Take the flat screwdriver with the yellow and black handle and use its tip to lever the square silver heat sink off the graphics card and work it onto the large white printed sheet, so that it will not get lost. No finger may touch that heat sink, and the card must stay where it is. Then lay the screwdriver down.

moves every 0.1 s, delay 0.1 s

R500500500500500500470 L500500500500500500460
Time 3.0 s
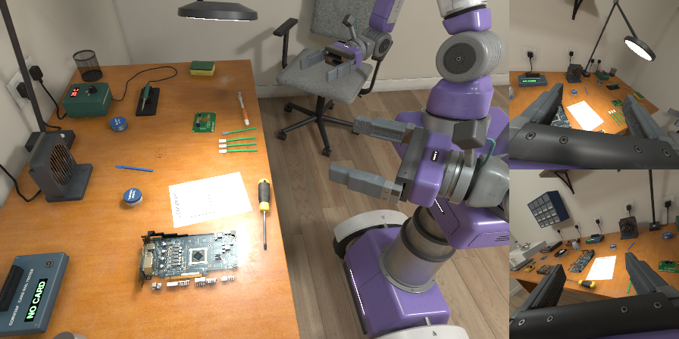C547 R540614448418508444445515582094e603536482 L533582339414512550549487587094e633518314

R497503496501498500500 L497505498499501499460
R493508490503494500500 L492514496497503498460
R488513483505490499500 L486523493496505497500
R484518478506487498500 L482529491495506496500
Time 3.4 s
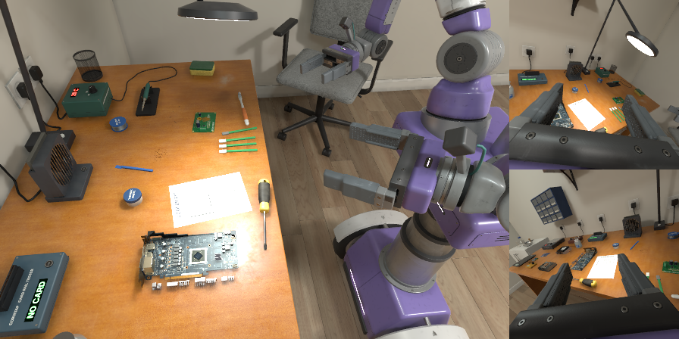C547 R537617445423511438439512578064e599538482 L530587338417516553552489585084e627520311

R482520475507485499500 L481532489494507496460
R482521474507485499500 L480534488493507496460
R482521475507485498500 L479535488493507495460
R482521475508485498500 L479535488493507495460
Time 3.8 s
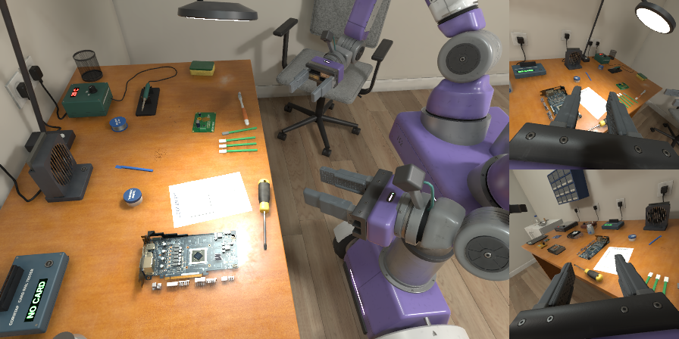C547 R530625435436518425425507566064e592542482 L523599333423525559559493580034e615525307

R482521475508484499500 L480535488493508496500
R482520475508484499500 L480535488493508496500
R482521476507485498500 L479535487493507495500
R483521476507485498500 L479534488492507495500
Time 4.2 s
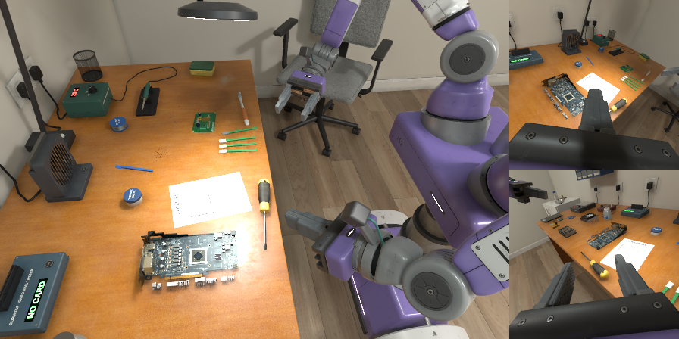C547 R522635423458529414410502544064e578550478 L513616327433538564569497573000e598536301

R483521477508485499500 L480534488492507495500
R483520477508485499500 L480535488493507496500
R483521477507485499500 L480535487493507496500
R482521477507485499500 L480535487493507495500
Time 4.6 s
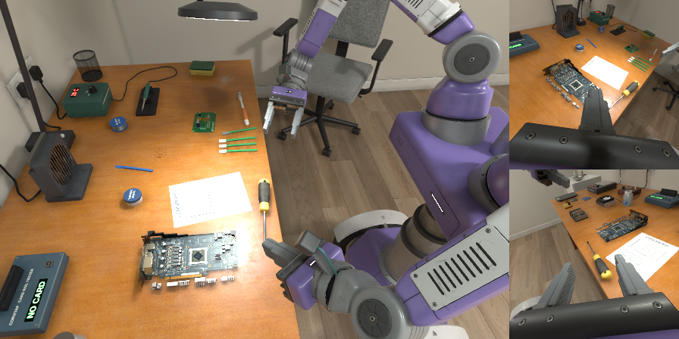C547 R515644413479540411403499523064e566557470 L504631322444549567576500565000e585548300

R483523476507485499500 L480534488493507495500
R484526474507486499500 L480532488494507496500
R487528474506489499500 L482530488494507496500
R491529476504493499500 L484527490494506497500
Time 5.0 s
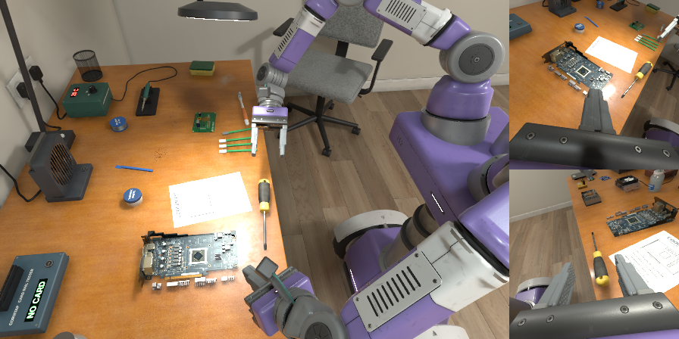C547 R509653403496547412400499504064e558565462 L497644318453557567582500557000e576558301

R496527481502496500500 L487523492495504497500
R499523485501499500500 L489519493496503498500
R500514490 L492512495497502499500
R500506496 L497505498
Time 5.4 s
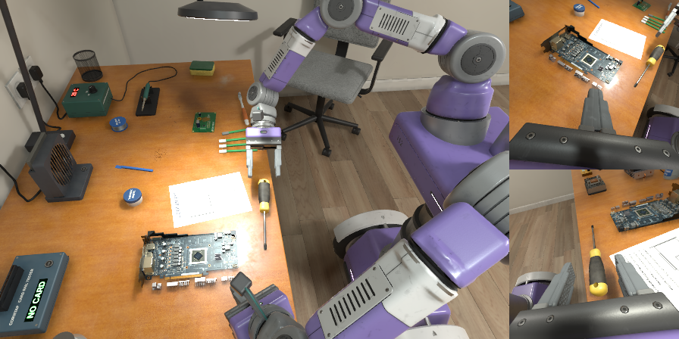C547 R507664395501550413400500499064e552576454 L491654314461564566586500551000e569573303

hold
L500499500500500500500
R500500500
hold
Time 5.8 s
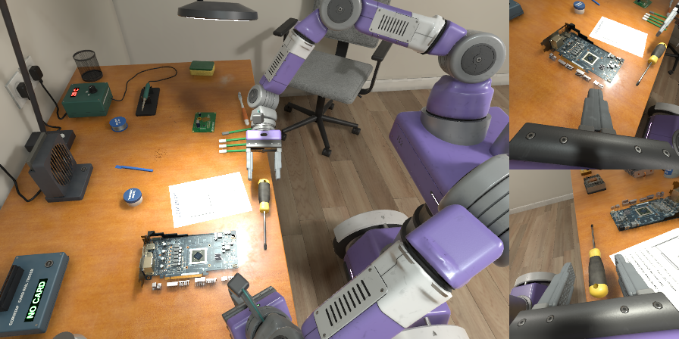C547 R507665395501550413400500499064e551576454 L491654314461564566586500551000e569573303

hold
R500503498
R500508495
R500513491
R500517489
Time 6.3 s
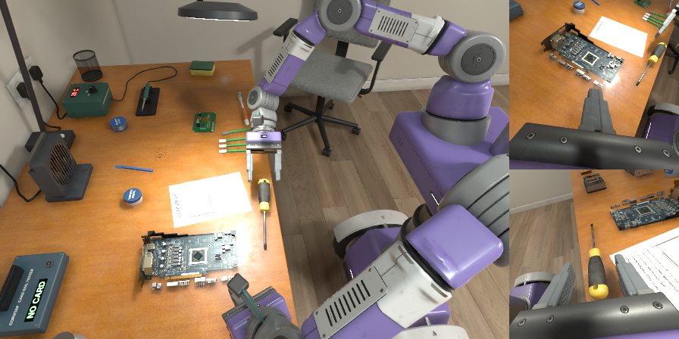C547 R507667394501550413400500499064e551578453 L491654314461564566586500551000e569573303

R501518489
R500516491
R500513494
R500511496
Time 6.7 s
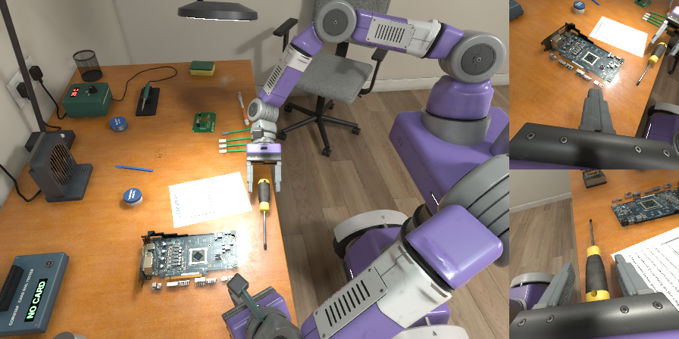C547 R507673390501550413400500499064e549583452 L491654314461564566586500551000e569573303

R500507498
R500503499
hold
hold
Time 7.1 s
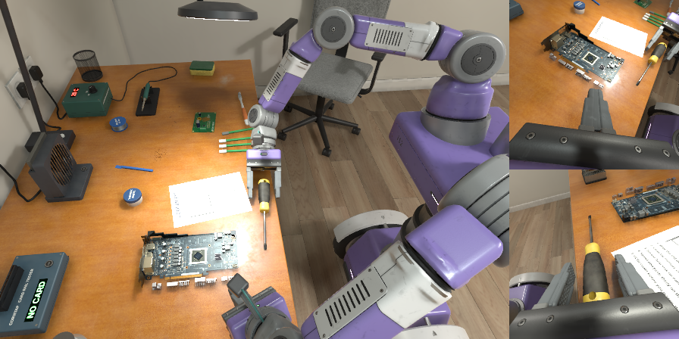C547 R507676388501550413400500499064e549586451 L491653314461564566586500551000e569573303

R500500500500500500460
R500500500500500500460
R500500500500500500460
hold
R500500500500500500460
R500500500500500500461
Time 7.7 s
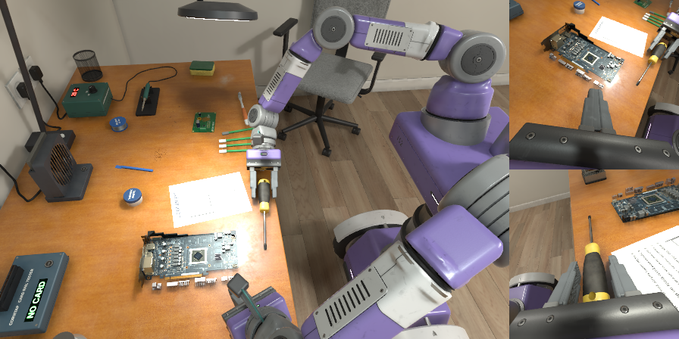C547 R507676388501550413400500499036e549586451 L491653314461564566586500551000e569573303

hold
hold
R500487500500501500500
R500476500501502499500
R500473499502505495500
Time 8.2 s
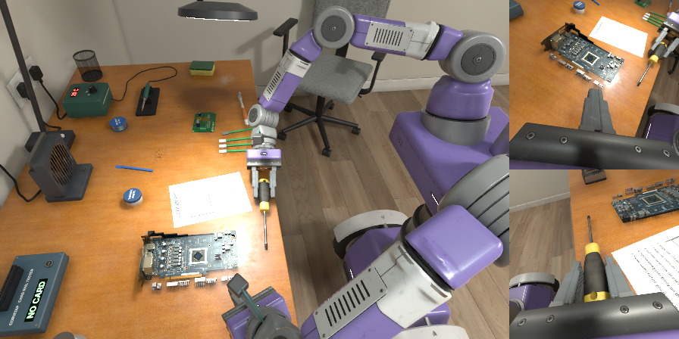C547 R507673388500550413400500500036e550581452 L491654314461564566586500551000e569573303

R501479497503508490500
R501485496503510487500
R500490496504511487500
R500492495504512487500
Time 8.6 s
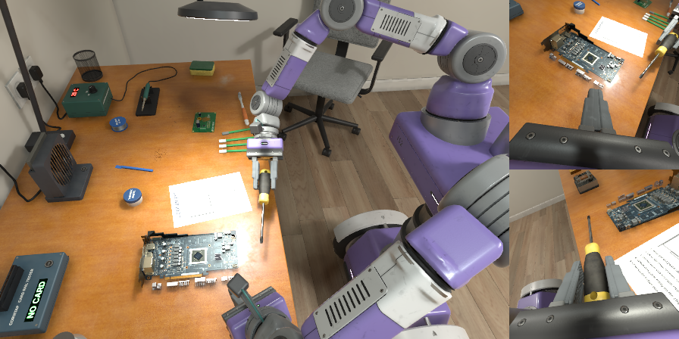C547 R507665387497554416402515513036e551571449 L491654314461564566586500551000e569573303

R499491494504512487500
R498491493504512487500
R498490492504511487500
R497490492504511487500
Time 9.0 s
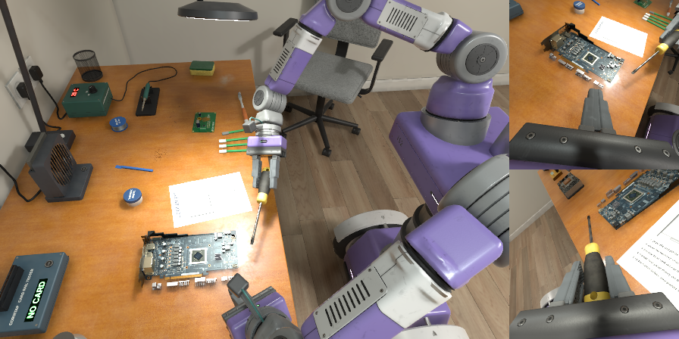C547 R507661385494561421410531531036e553564444 L491654314461564566586500551000e569573303

R497490492504511487500
R496489491505512487500
R495488490505512487500
R494488489504512487500
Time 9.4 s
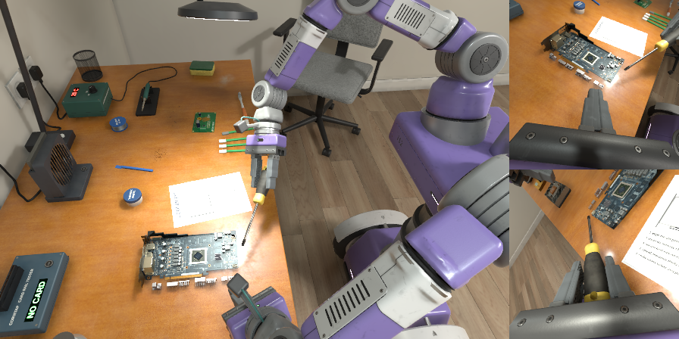C547 R505657381493567426425545548036e554558436 L491654314461564566586500551000e569573303

R492489490504512487500
R492489490504511487500
R491488489504511487500
R490488488504512487500
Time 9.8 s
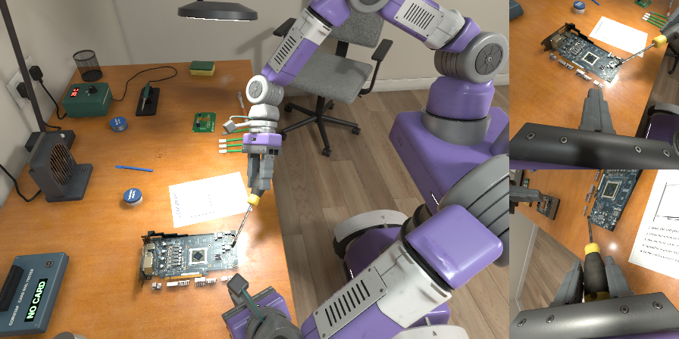C547 R502652377495573432444554562036e556555427 L491654314461564566586500551000e569573303

R489488488505512487500
R488489487505512487500
R487489487504512487500
R486489488504512487500
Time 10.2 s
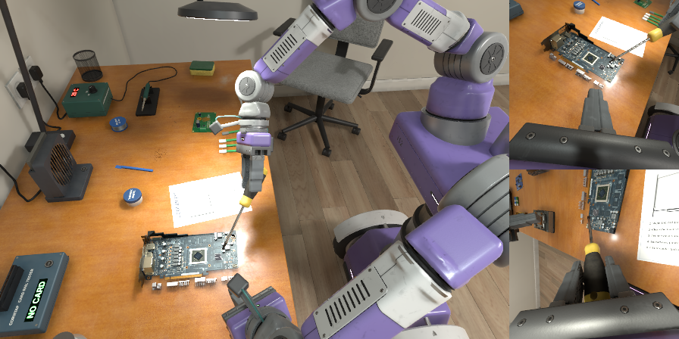C547 R497647371498579438467558574036e557555417 L491653314461564566586500551000e569573303

R486490488504511488500
R487493489503510489500
R489498491502509491500
R492506494502506494500
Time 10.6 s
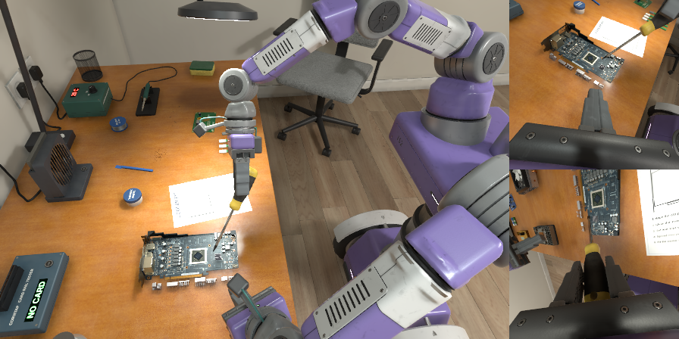C547 R492643366503582442489557581036e555561410 L491654314461564566586500551000e569573303

R495511496501503497500
R498509499
R500503500500501499500
hold
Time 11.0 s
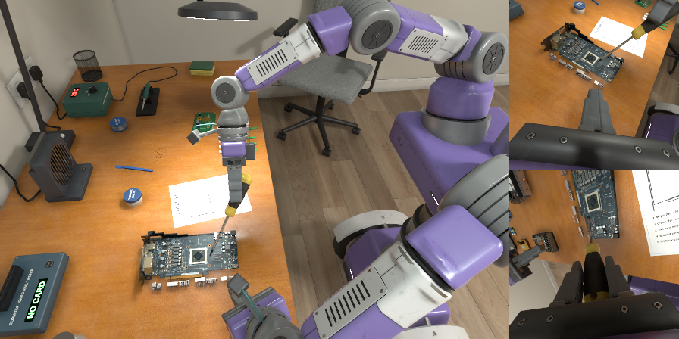C547 R490647365504582444495557582036e554565409 L491654314461564566586500551000e569573303

R500500500500500500500
hold
R500501500
R500502500
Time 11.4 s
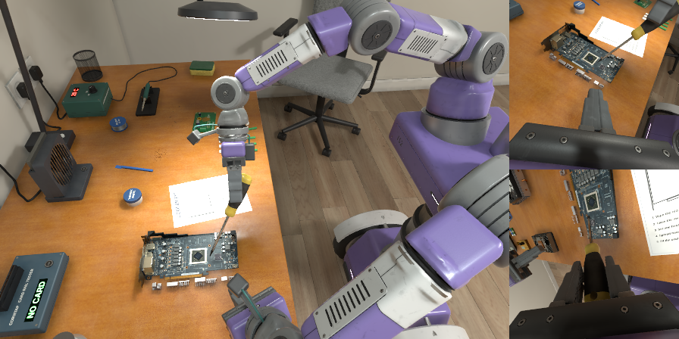C547 R490647365504583444495556582036e554565409 L491654314461564566586500551000e569573303

R500504500
R500506500
R500505500
R501504500
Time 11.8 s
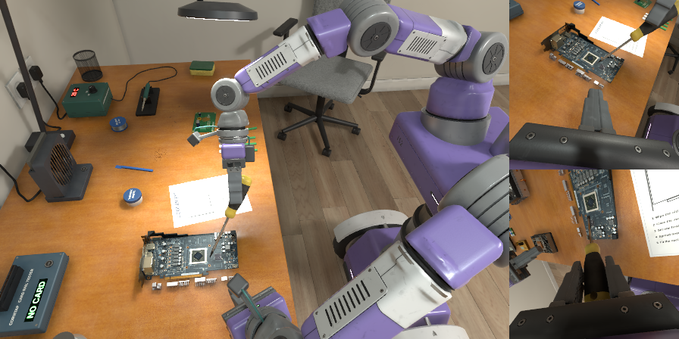C547 R490649365504583444495556582036e554566409 L491654314461564566586500551000e569573303

R502503499500500502500
R505503499500499504500
R506502499500499506500
R507503500500500506500
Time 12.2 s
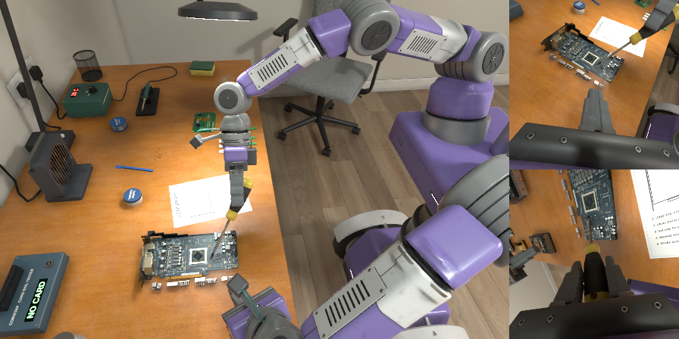C547 R491650365501583444492556582036e555563409 L491654314461564566586500551000e569573303

R507503500500500506500
R507503499500500506500
R506503499501500506500
R506503500501500505500
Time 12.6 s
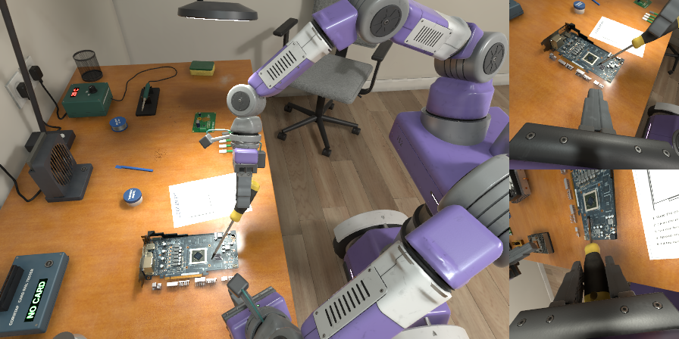C547 R494652364494582444487555582036e557558410 L491654314461564566586500551000e569573303

R506503499500500503500
R506501498
R506500498
R507500497
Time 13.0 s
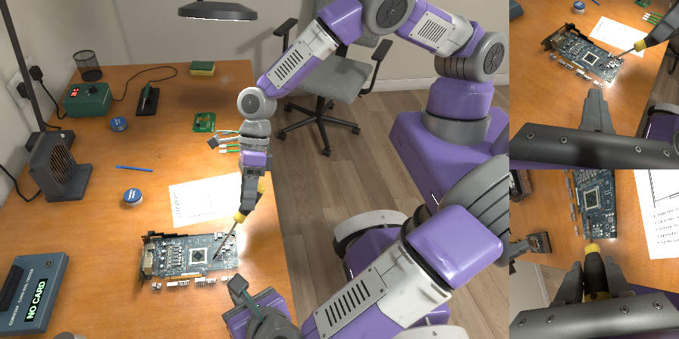C547 R497653364490582444485554583036e558556410 L491654314461564566586500551000e569573303

R508500498
R508499499
R507499500
R505500500
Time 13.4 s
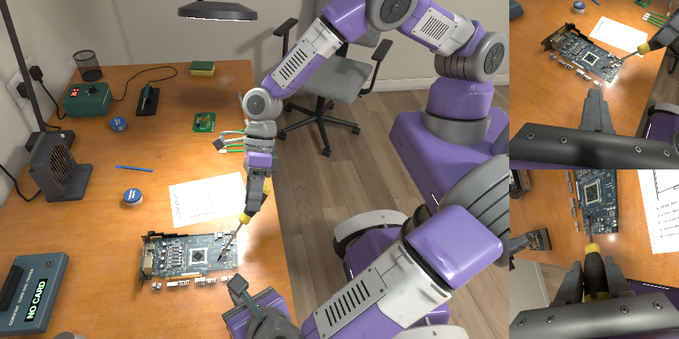C547 R500653363490582444485554583036e559554410 L491653314461564566586500551000e569573303

R502501500
R499501500
R502501500
R507500501
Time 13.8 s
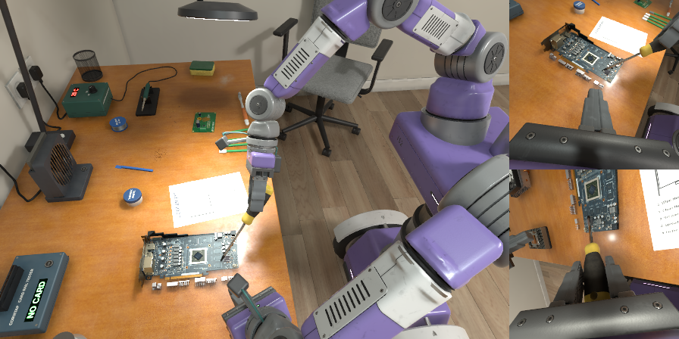C547 R501653363491582444485554583036e559553410 L491654314461564566586500551000e569573303

R512500501
R514499500
R515500500
R515500501e506491501
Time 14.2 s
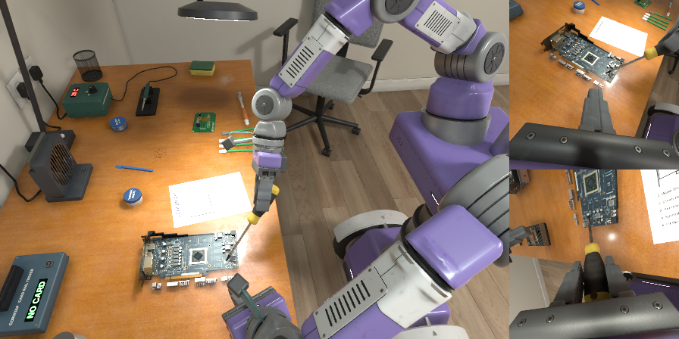C547 R506653363490582444486554583036e561550412 L491653314461564566586500551000e569573303

R515500501
R515500501
R513499500
R510500501
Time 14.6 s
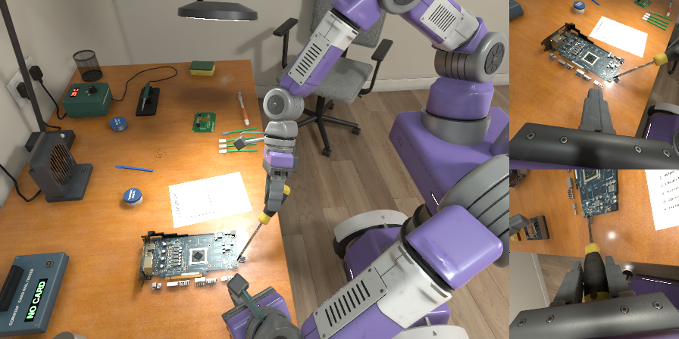C547 R511653364490582444485554583036e563547413 L491654314461564566586500551000e569573303

hold
R501500500
hold
hold
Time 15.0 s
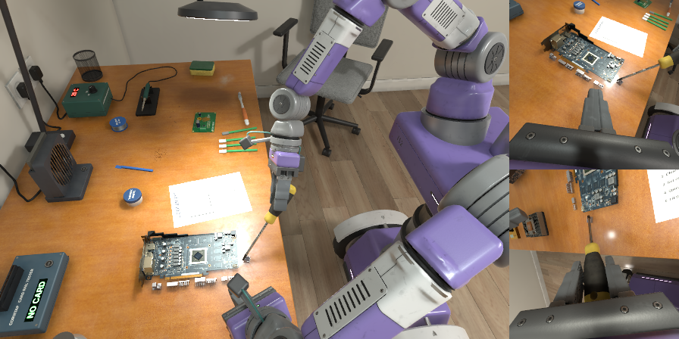C547 R514653364490582444485554583036e563546414 L491654314461564566586500551000e569573303

R501494499501499503500
R502490499503499506500
R506494497505498510500
R509501497506497512500
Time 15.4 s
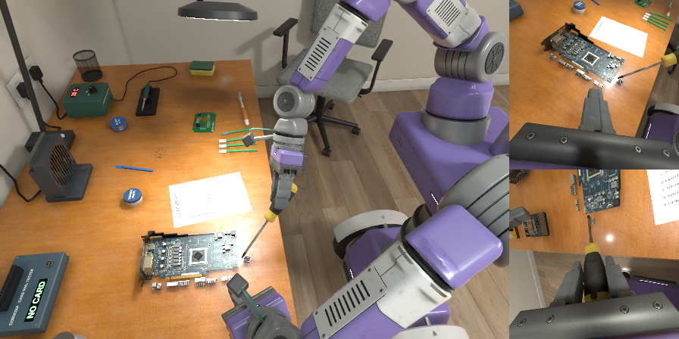C547 R515651364486583446481551584036e565544414 L491653314461564566586500551000e569573303

R508505498505497511500
R506505500505497509500
R508508500504497507500
R508506499504498507500
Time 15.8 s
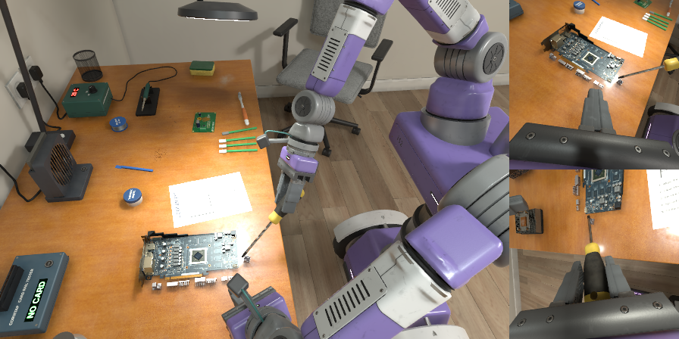C547 R519653363475584453469539587036e564543422 L491653314461564566586500551000e569573303

R507505501506497510500
R506503500506496514500
R507505497506496516500
R507506496507496515500
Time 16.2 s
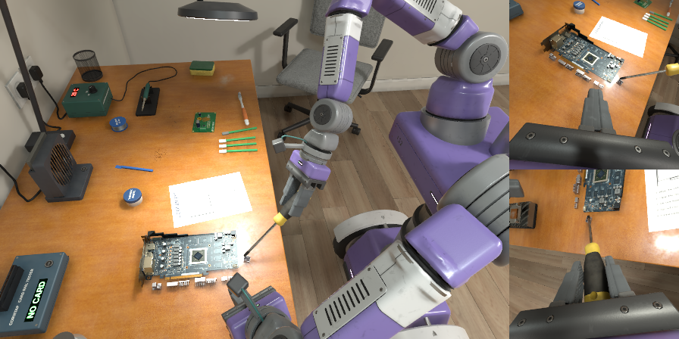C547 R522656363462583459459525588036e556554439 L491653314461564566586500551000e569573303

R505502496511496511500
R503497495515496507500
R502493493517496504500
R501492493517497503500
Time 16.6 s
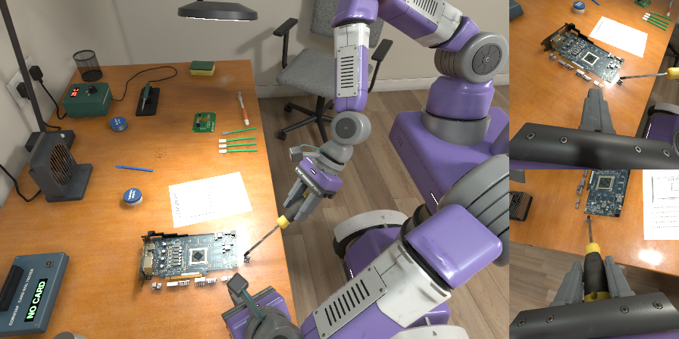C547 R523656361454584470453505588036e557553432 L491653314461564566586500551000e569573303

R500493493517497503500
R501494492517497502500
R501494491517496502500
R501494491517496503500
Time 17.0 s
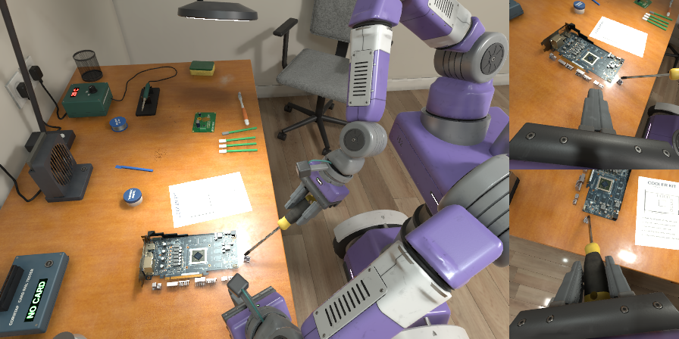C547 R524653357451587492448479583036e563548413 L491654314461564566586500551000e569573303

R502495492517497503500
R502496491517497503500
R502497490517496502500
R502498490517496502500
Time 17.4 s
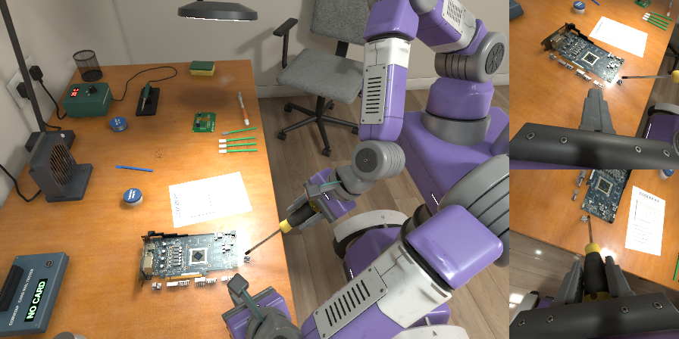C547 R524651354448585509446459574036e565549404 L491653314461564566586500551000e569573303

R503498491515497503500
R503499492514497503500
R502501494511497502500
R501503495509498501500
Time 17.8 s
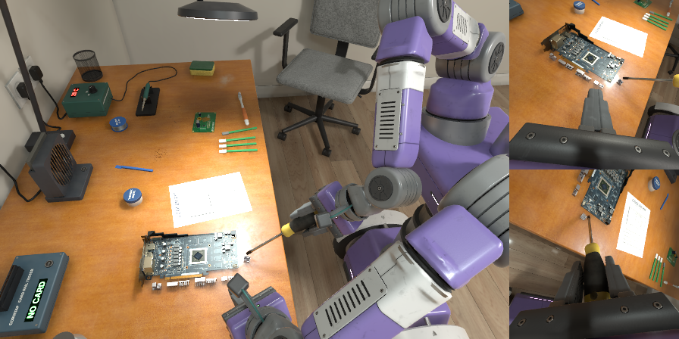C547 R526651350444579526444441559036e568555391 L491653314461564566586500551000e569573303

R500502497505499501500
hold
R500500500
hold
hold
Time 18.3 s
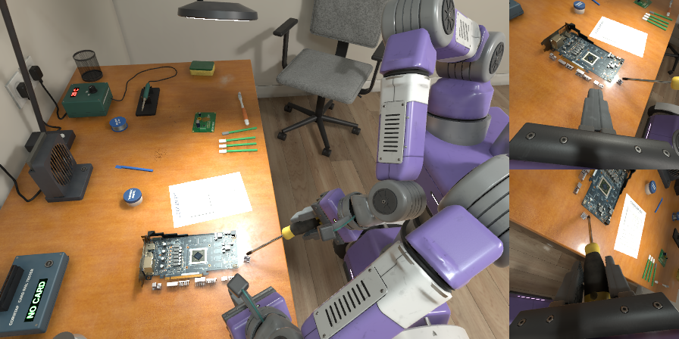C547 R526651349443577529444438555036e568557388 L491653314461564566586500551000e569573303

R500501501
R499502502
R498504503
R499505502
R500504501
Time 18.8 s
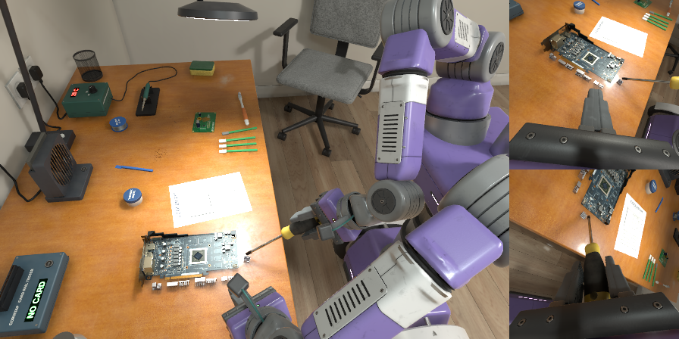C547 R525652350443577529444438556036e568557388 L491653314461564566586500551000e569573303

R500503500
hold
R499501498
R499500497
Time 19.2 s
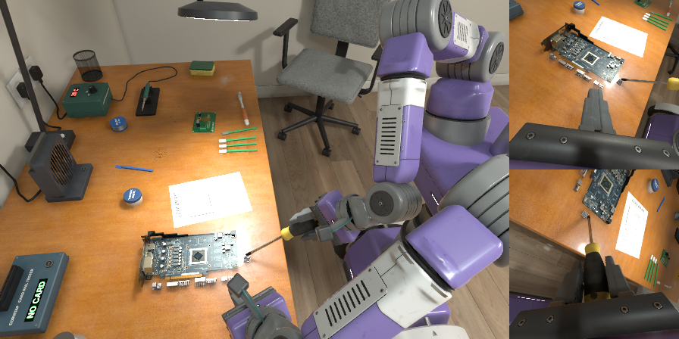C547 R525654350443577529444439556036e568558388 L491654314461564566586500551000e569573303

hold
R500500498
hold
hold
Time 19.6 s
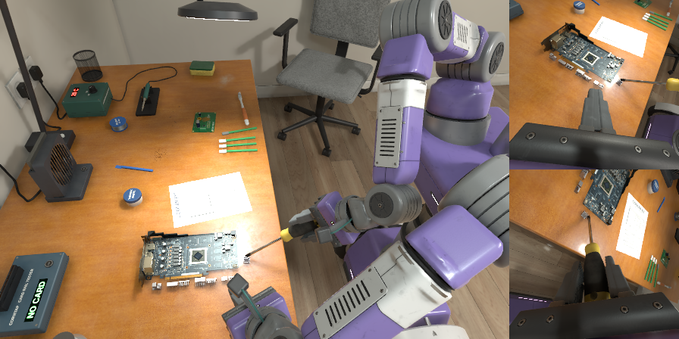C547 R525654349443577529444438556036e568558387 L491653314461564566586500551000e569573303

hold
R500497500
R501495500
R501496498
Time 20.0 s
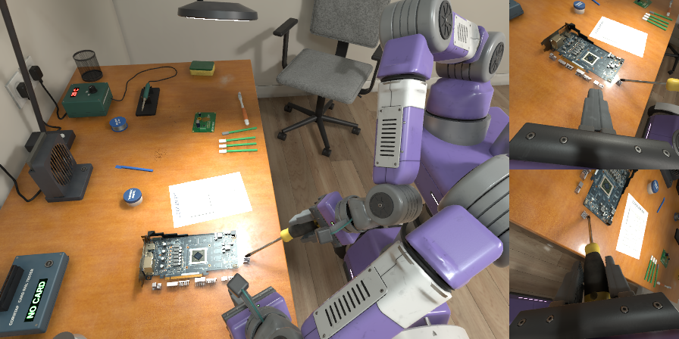C547 R525653349443577529444439556036e568558388 L491654314461564566586500551000e569573303

R502498497
hold
R500500499
hold
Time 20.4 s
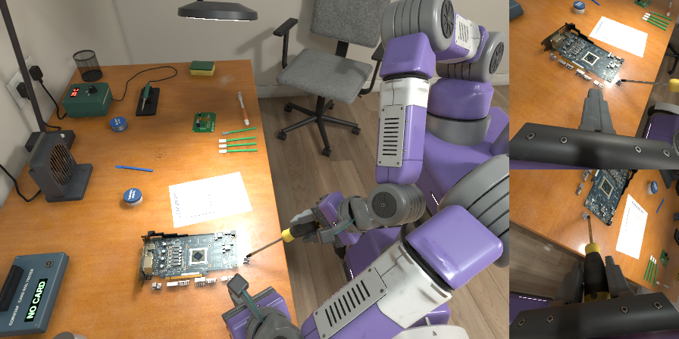C547 R525653348443577529444439556036e568558387 L491653314461564566586500551000e569573303

hold
hold
R500500503500498500500
R500500505500497500500
R500500504
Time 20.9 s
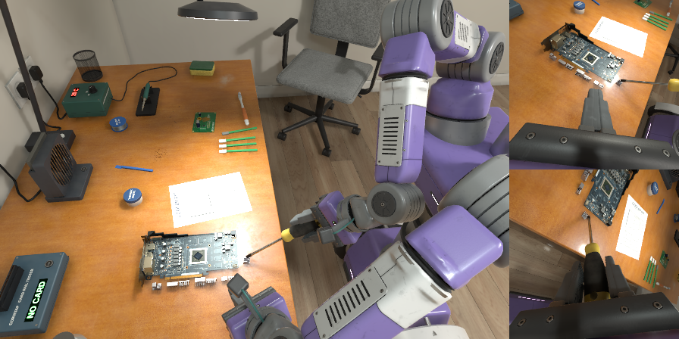C547 R525653349443577527443439554036e568557388 L491654314461564566586500551000e569573303

R500500501500499500500
hold
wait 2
R499501500
R499502500
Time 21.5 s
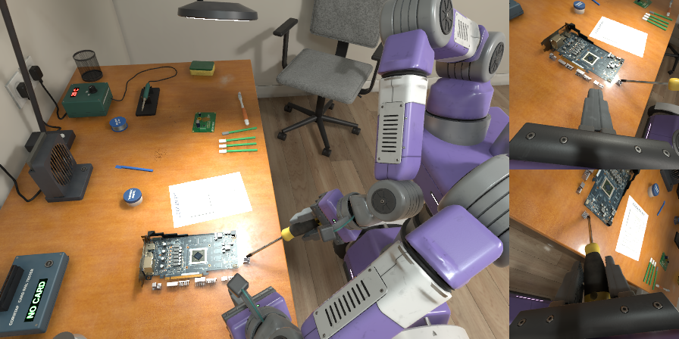C547 R525653350443578527442439554036e568557389 L491653314461564566586500551000e569573303

R500502500
R500502499
R500502500
R499501504500499500500
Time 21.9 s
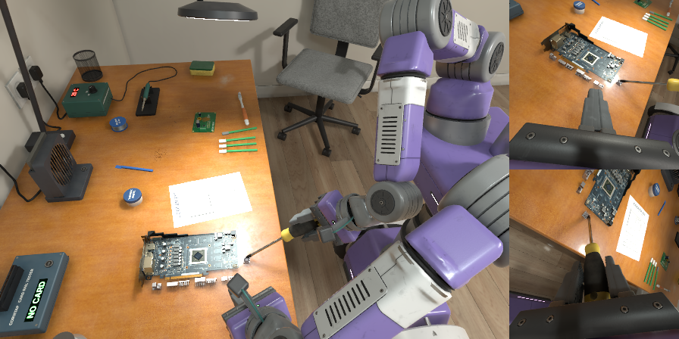C547 R525654349443578527442439554036e568558388 L491653314461564566586500551000e569573303

R499500510500498500500
R498500515500497500500
R497500517500496500500
R497500518500496500500
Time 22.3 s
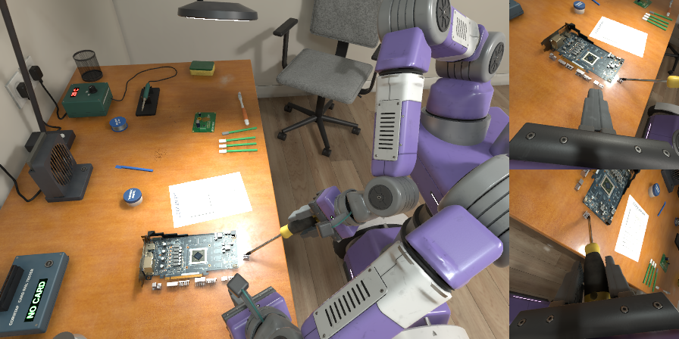C547 R525654353442578525441439552036e567556391 L491653314461564566586500551000e569573303

R497500519500497500500
R497499519501497500500
R496499519501496500500
R496500519500496500500
